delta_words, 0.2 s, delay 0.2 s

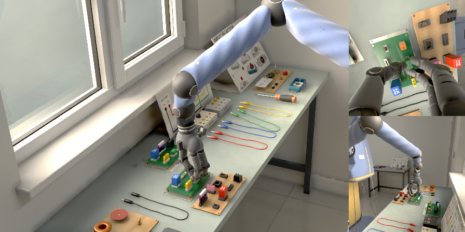R 12 1061 1584, 9 100 -3, 64 -9 -76, 0, tips 0 -10 175, 15 16 178, -15 9 175. Camera 1110, -3 46 89, 100 6 0

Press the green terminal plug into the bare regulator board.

R right 1 down 5 away 1 tipaway 0 close 1t500525486i500475489m500484493
